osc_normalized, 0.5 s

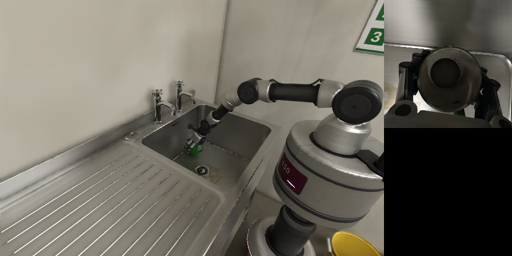R 436 -532 56, 27 -36 -89, -79 -61 0, 75. Camera 651 461 840, -18 -83 -53, -98 17 6

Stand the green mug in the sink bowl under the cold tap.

[0.000, -0.003, -0.039, -0.003, -0.002, -0.004, -0.09]
